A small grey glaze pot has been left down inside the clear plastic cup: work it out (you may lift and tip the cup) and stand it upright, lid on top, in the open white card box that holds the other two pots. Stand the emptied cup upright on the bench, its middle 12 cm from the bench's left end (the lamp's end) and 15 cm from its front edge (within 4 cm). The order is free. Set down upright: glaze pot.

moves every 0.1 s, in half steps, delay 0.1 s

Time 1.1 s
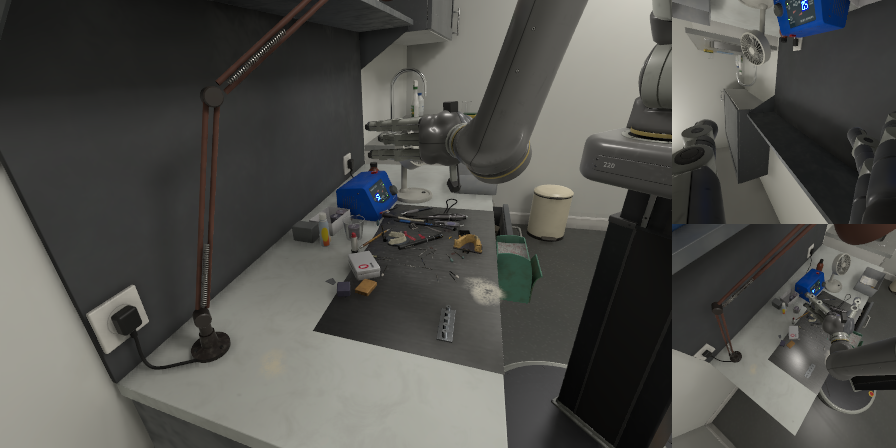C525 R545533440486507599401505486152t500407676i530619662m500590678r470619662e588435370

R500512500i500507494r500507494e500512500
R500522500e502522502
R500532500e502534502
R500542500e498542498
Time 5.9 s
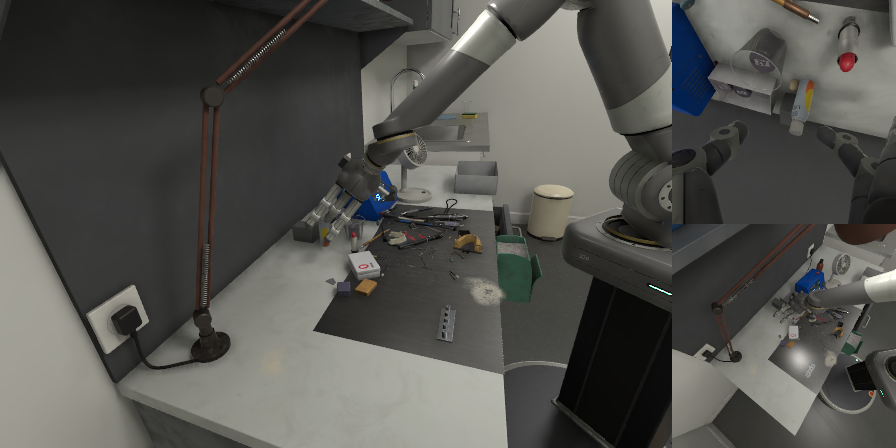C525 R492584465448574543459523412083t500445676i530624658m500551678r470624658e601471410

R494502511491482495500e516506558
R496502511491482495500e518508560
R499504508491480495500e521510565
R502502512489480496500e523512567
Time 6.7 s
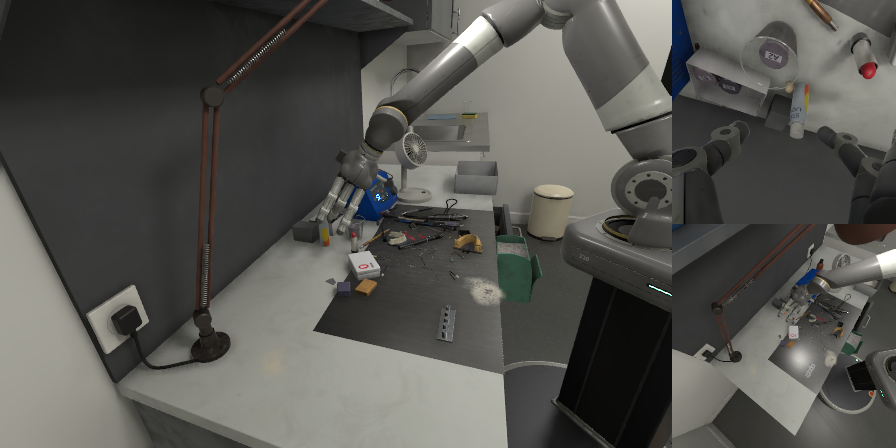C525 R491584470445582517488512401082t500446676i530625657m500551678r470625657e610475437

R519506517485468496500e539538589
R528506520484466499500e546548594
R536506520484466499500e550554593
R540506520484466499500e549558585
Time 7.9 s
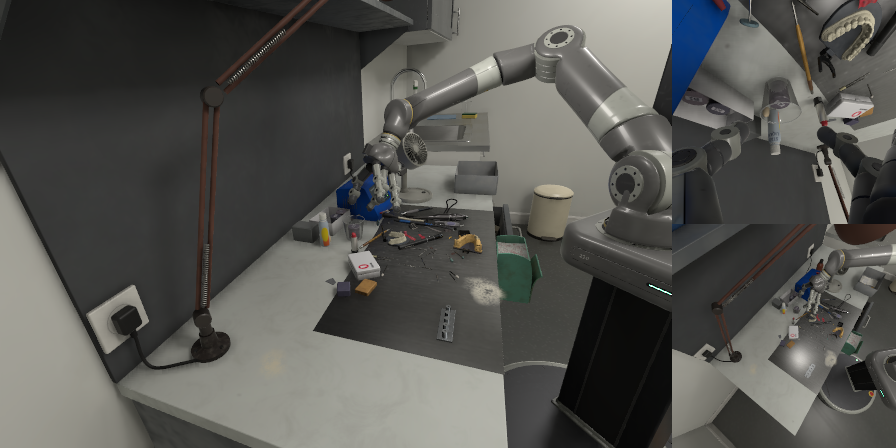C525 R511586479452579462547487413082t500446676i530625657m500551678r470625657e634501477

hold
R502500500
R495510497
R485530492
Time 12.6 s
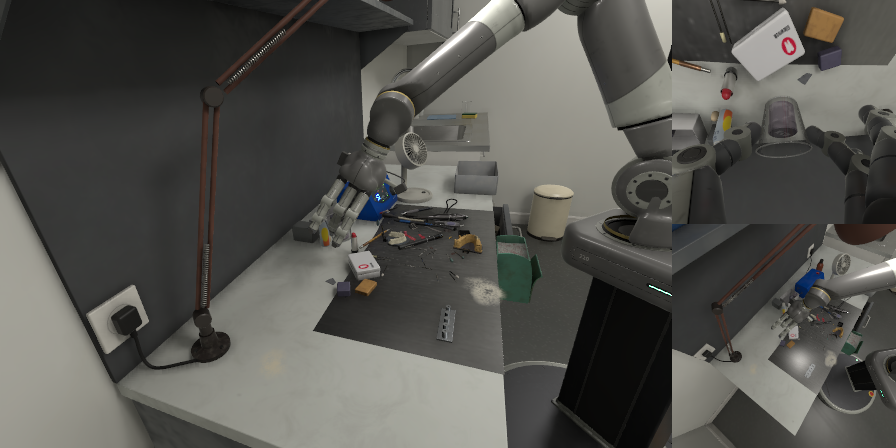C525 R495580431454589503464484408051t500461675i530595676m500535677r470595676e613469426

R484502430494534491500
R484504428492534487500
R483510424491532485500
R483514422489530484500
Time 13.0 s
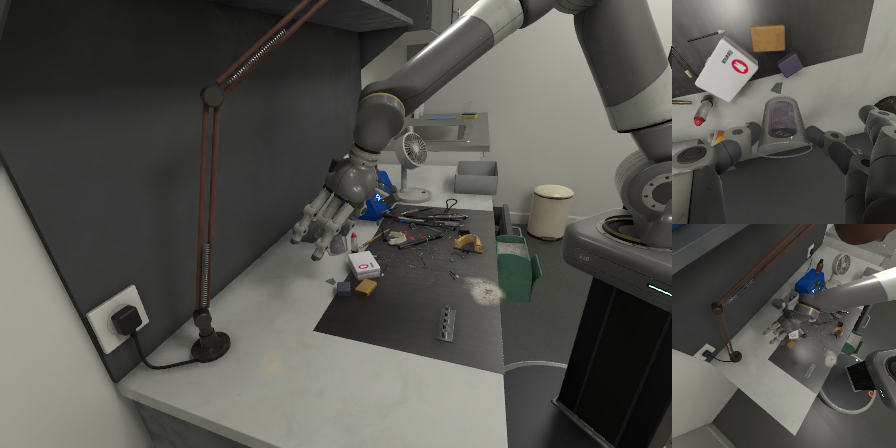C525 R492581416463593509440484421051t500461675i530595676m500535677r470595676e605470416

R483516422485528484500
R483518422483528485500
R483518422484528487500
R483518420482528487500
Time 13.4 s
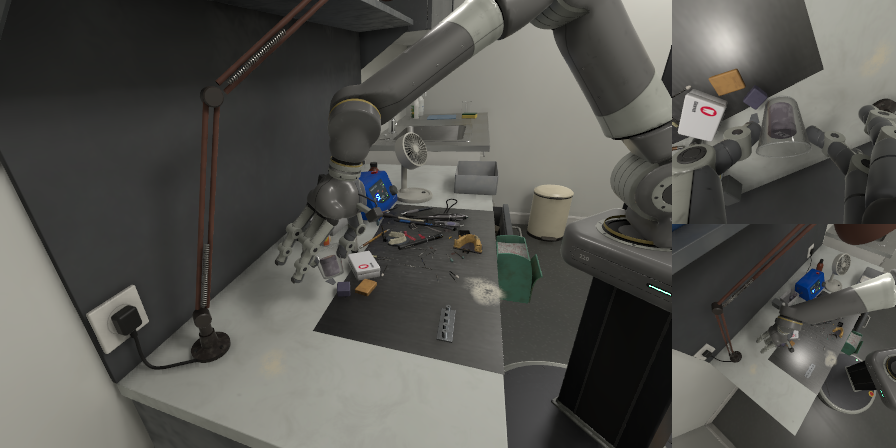C525 R488585398477597505422485439051t500461675i530595676m500535677r470595676e594475411

R483516422480528489500
R481516424480526489500
R483518422478526491500e461532494
R483520422479528493500e465528496
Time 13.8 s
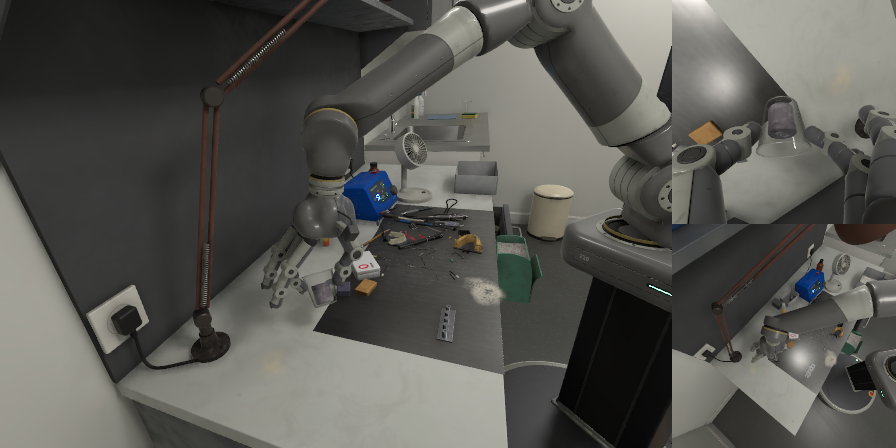C525 R484589381486599495410485459051t500461675i530595676m500535677r470595676e584482407

R485518423479528493500
R485516421477528494500
R485518423475528496500
R485518425475528498500
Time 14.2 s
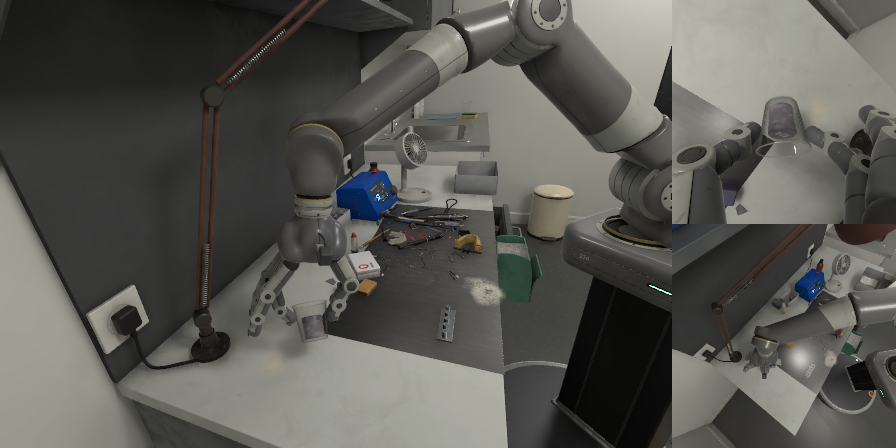C525 R481593363488598482403485482051t500461675i530595676m500535677r470595676e576488405

R486518431476526500500
R488516443474524502500
R492516463470522503500
R493516483466518506500
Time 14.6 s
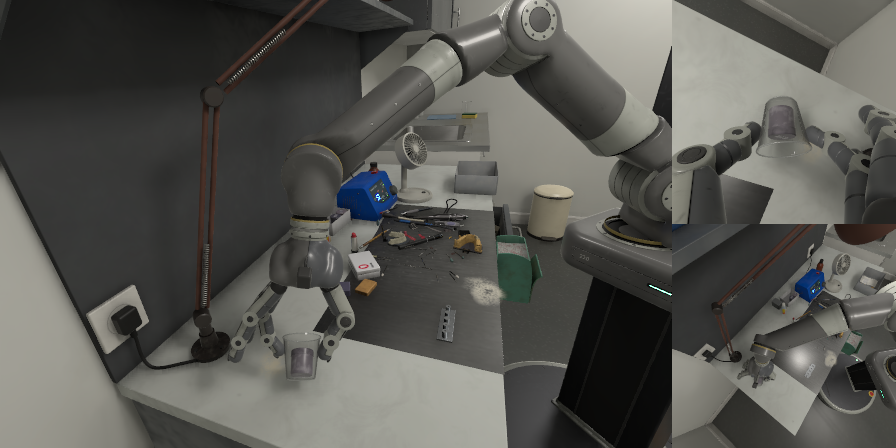C525 R478597349484593467401485505051t500461675i530595676m500535677r470595676e573491404

R495514497464514506500
R497512505465512508500
R497514509465512510500
R497514509465512510500
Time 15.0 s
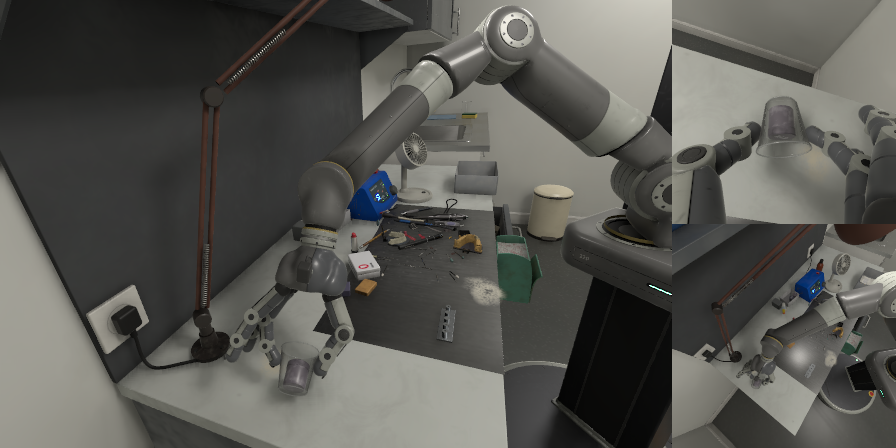C525 R476600347475581447403484520051t500461675i530595676m500535677r470595676e572495417

R497514509465512510500
R499514508464510512500
R502512510464506514500
R502508514466502514500
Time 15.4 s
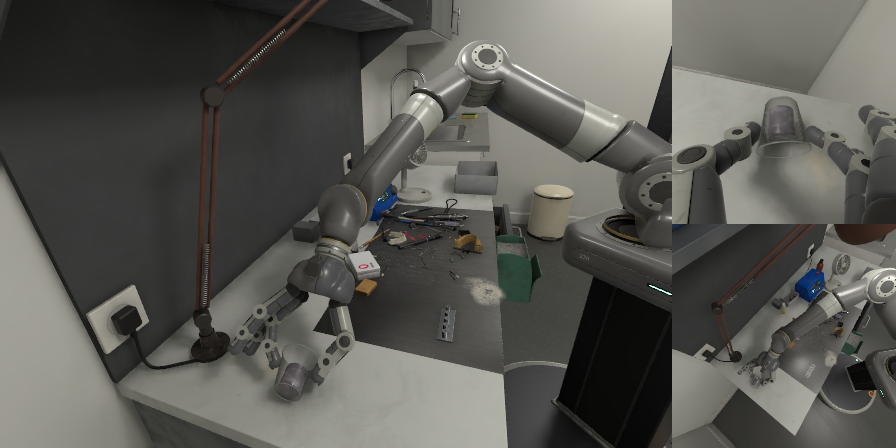C525 R476603348465563431407483532051t500461675i530595676m500535677r470595676e572506438

R502506514469500511500
R502504512473498511500
R505502515481498509500
R511502529490500504500
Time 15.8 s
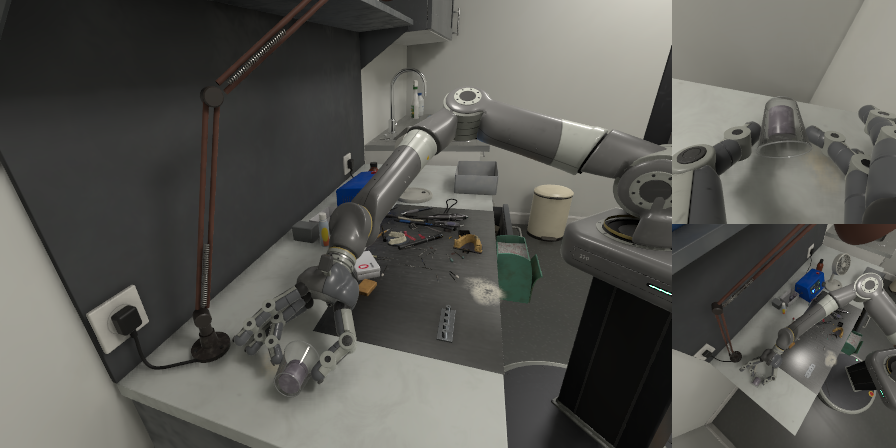C525 R476604350461545420408483535051t500461675i530595676m500535677r470595676e574528458

R507500515496500501500
R486500464
R468500418
R467498410
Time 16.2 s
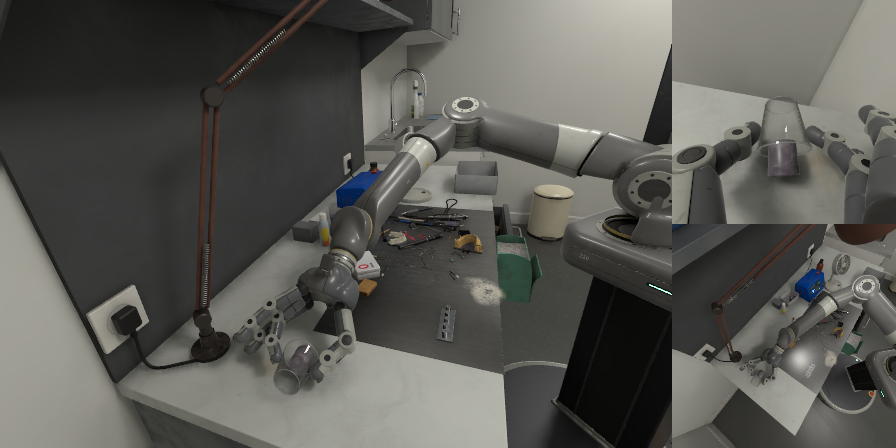C525 R475604347461542418408483535051t500461675i530595676m500535677r470595676e574533461

R474490431
R483480456504502499500
R489478473508502499500
R496486487
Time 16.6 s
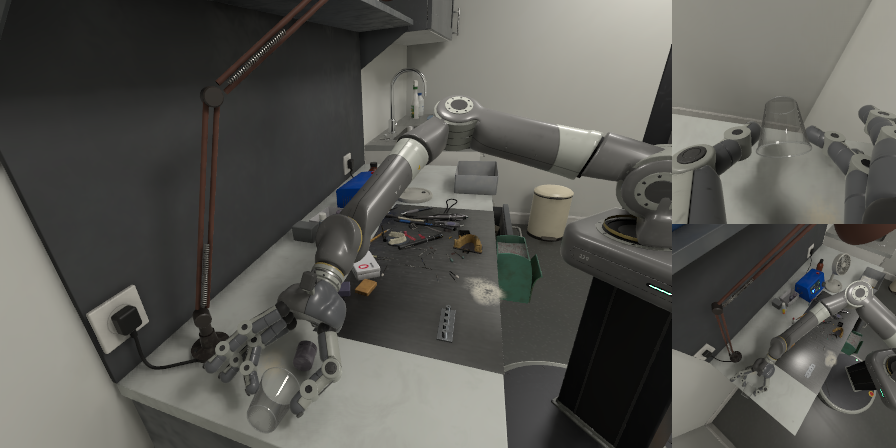C525 R470601334461544419408483535051t500461675i530595676m500535677r470595676e566531449

hold
R500502502500502500500
hold
hold
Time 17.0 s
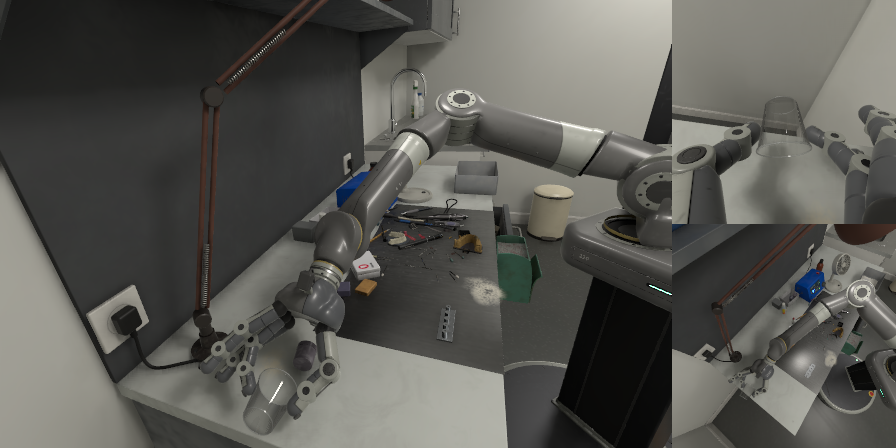C525 R469600333460545420408483536051t500461675i530595676m500535677r470595676e565528447

R500480498510498496500
R499460496519494493500
R505448491527490491500
R509452492531488491500
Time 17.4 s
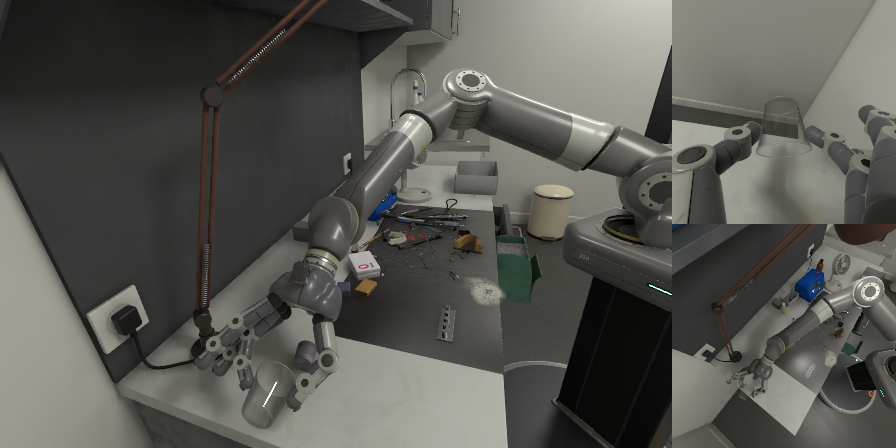C525 R470595332464554424407483531051t500461675i530595676m500535677r470595676e566518440

R514460498533486490500
R522472500531482491500
R527484502531480493500
R529492503532478495500
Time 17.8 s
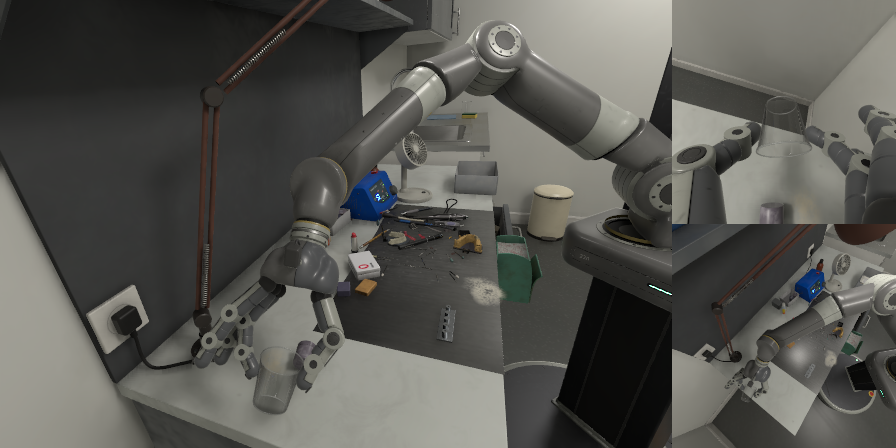C525 R474588332477572434403484516051t500461675i530595676m500535677r470595676e569499422

R533492503530478495500
R531494503530478497500
R531494503530476499500
R533494501530476499500
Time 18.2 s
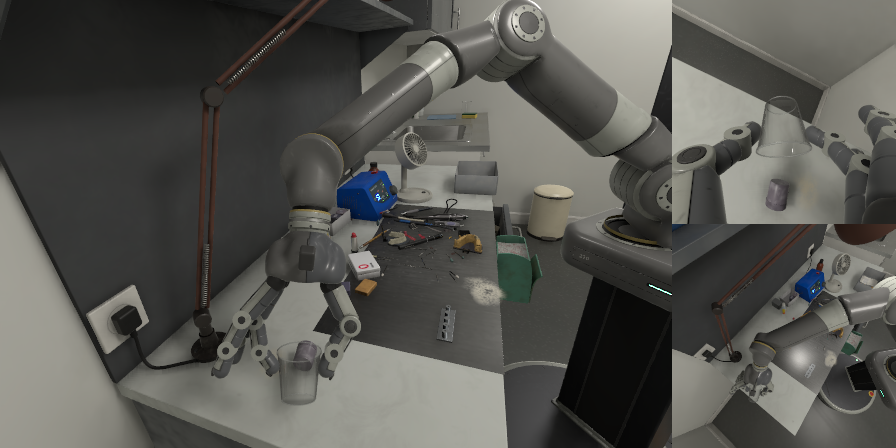C525 R481587333488585449401484497051t500461675i530595676m500535677r470595676e572493410

R533496503531478501500
R533496503531478503500
R533498503531478503500
R533500501531478505500
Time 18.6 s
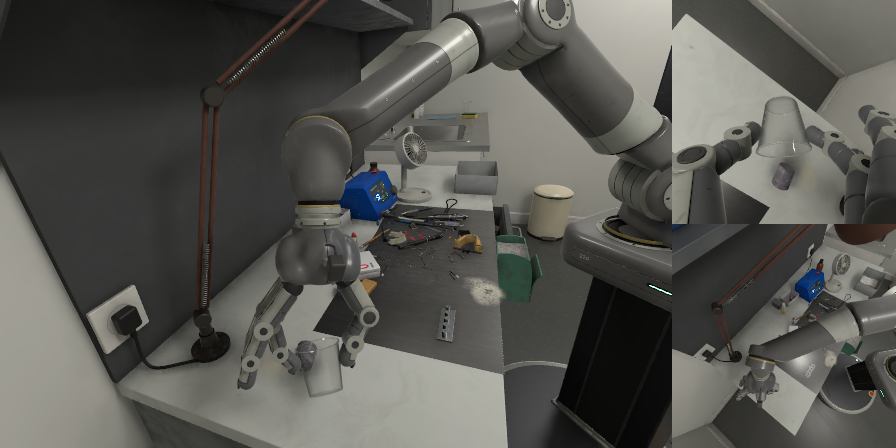C525 R488585334494594467404486477051t500461675i530595676m500535677r470595676e575489401

R533504501530478507500
R532506499530478509500e517486469
R531510501530478509500e519486468
R531512501528478511500
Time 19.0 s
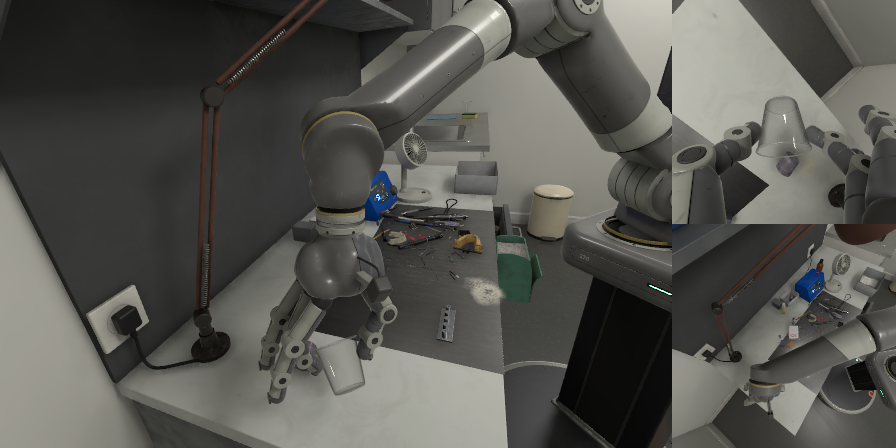C525 R495586335492599487410487459051t500461675i530595676m500535677r470595676e579485394

R532512499528478511500
R530512499527480514500
R530512499525480516500
R533512501525480516500
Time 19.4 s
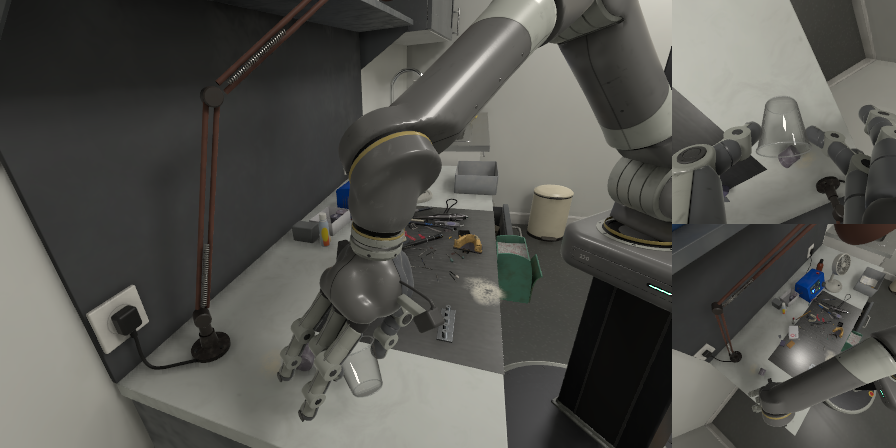C525 R501589335483598505419488443051t500461675i530595676m500535677r470595676e585481386

R533512501525478516500
R531512501525478518500
R533512501524480520500
R533514501522480521500
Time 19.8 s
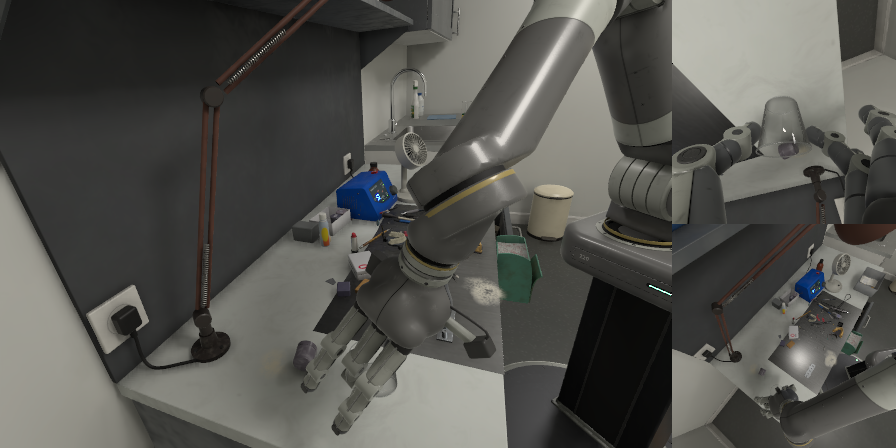C525 R508591336468593519431490429051t500461675i530595676m500535677r470595676e592477380

R529518501520480521500
R523524502517484519500
R516530501515486516500
R512536500511488514500
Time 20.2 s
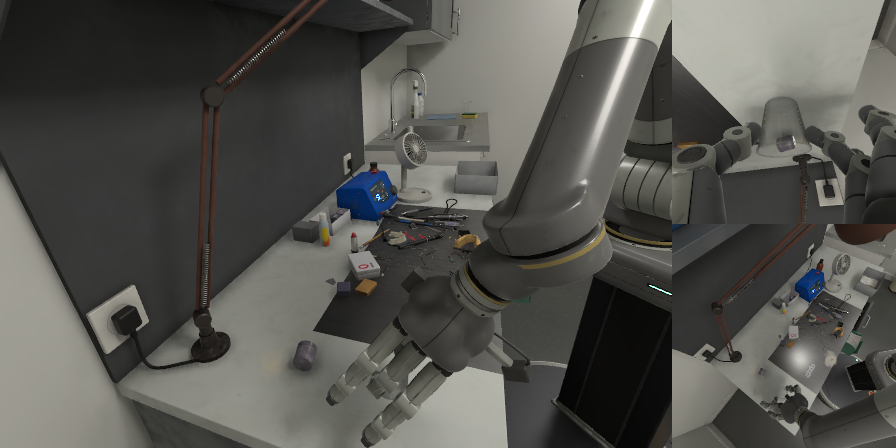C525 R513596336452584525442491419051t500461675i530595676m500535677r470595676e599474374

R508536501508492513500
R506530499506494509500
R502518500
hold
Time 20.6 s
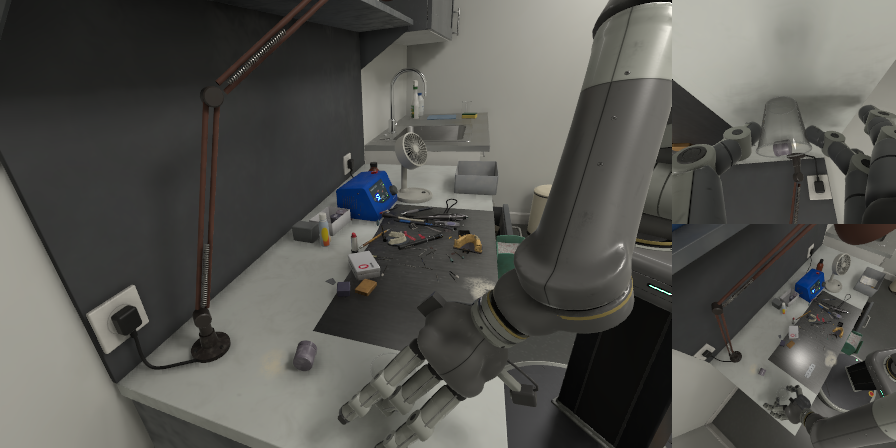C525 R514603336444578527448492415051t500461675i530595676m500535677r470595676e598476369

hold
Rt500505499m500492499
Rt500502500m500497500
Rt500499500m500501500
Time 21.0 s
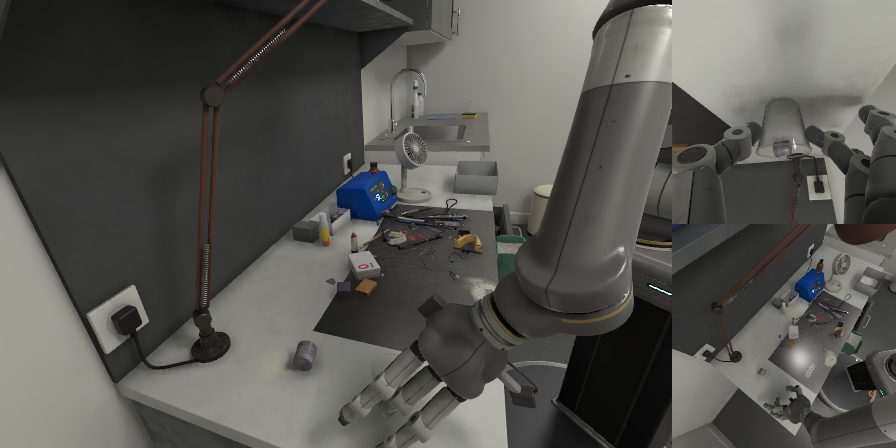C525 R514603336444578527448492415051t500461675i530595676m500536678r470595676e598477368

Rt500498500m500502500
Rt500496500m500503500
Rt500495500m500503500
Rt500491500i500514493m500509500r500514493
Ri500517491r500520489
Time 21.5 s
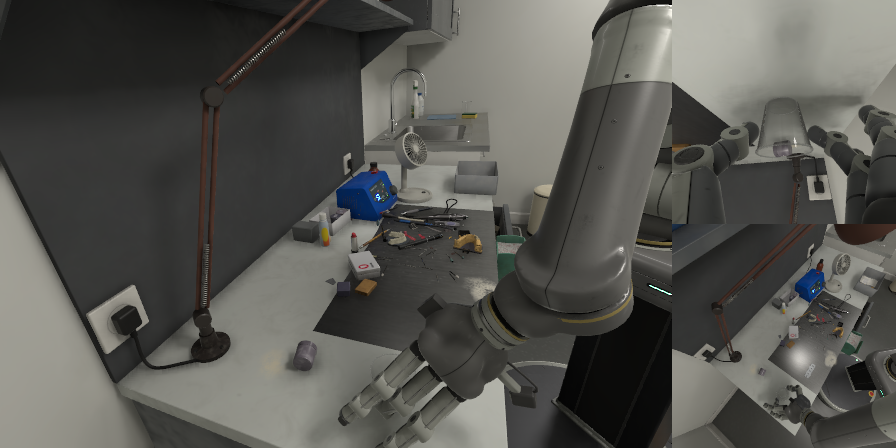C525 R514603336444578527448492415059t500457676i530595676m500540678r470595676e598477368

Ri500517490r500522486
Ri500516489r500515489
R500496500t500496500i500513490m500504500r500510492
R500478500t500495500i500509493m500505500r500506495
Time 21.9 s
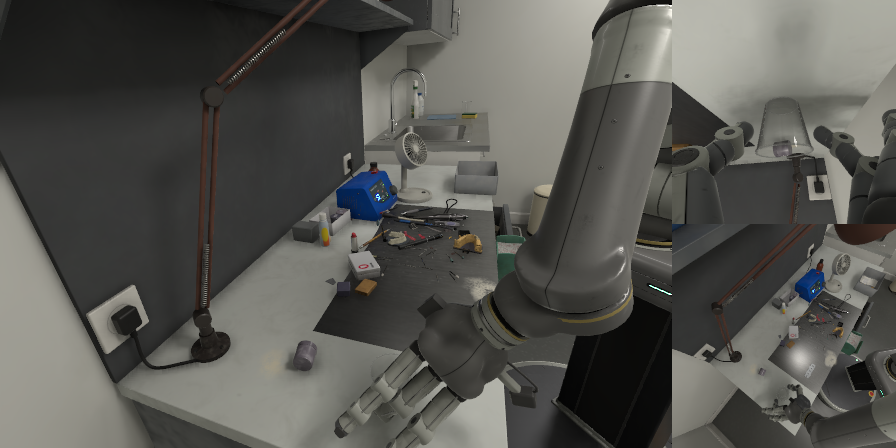C525 R514603336444578527448492415073t500451675i530618663m500547678r470619662e598477368

R498456502500502498500t500495500i500505496r500504497
R495442505497504494500m500503500
R489440508492508489500r500501499
R482454513487514482500
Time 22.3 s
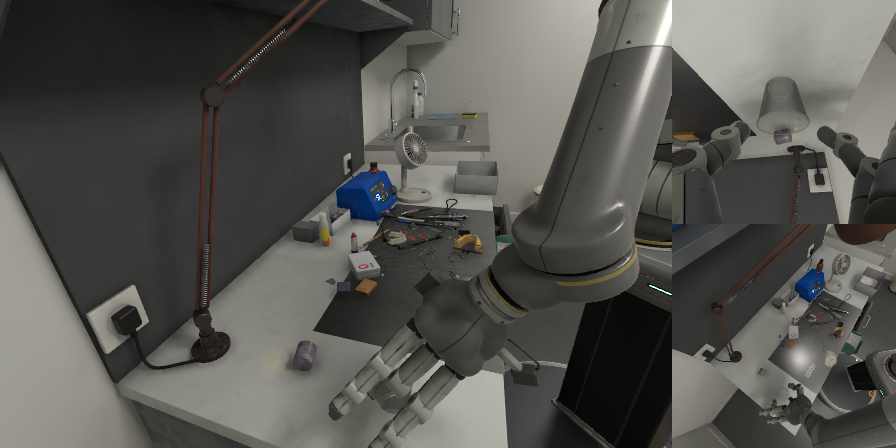C525 R513593337446580526446491416082t500446676i530624657m500551678r470625657e602473372

R478472514482518479500
R476486514480520477500r500503497
R476490516480518477500t500505500m500496500r500503497
R475492518478518477500t500512500m500488500
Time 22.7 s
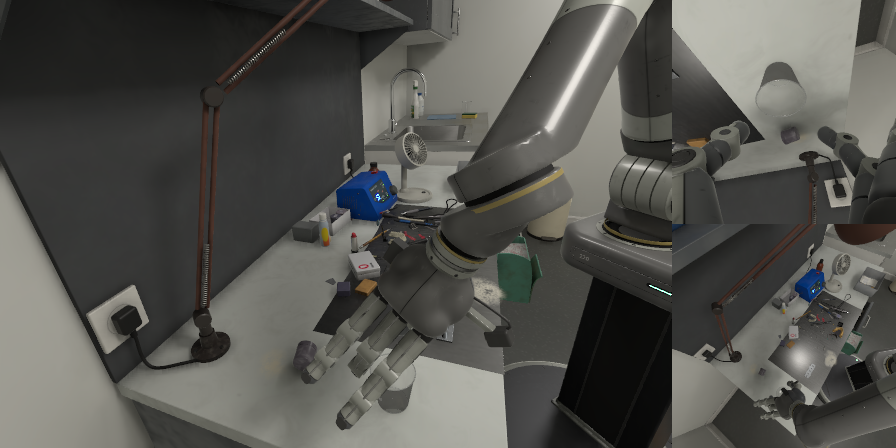C525 R509587340463590521434490425083t500446676i530624658m500552678r470622660e600472379

R476492516476518478500t500512500m500488500e466514538
R476492516476518480500t500512500m500488500
R477494518474520480500t500503500m500496500r500503497
R477494518475520482500t500502500m500498500r500504496
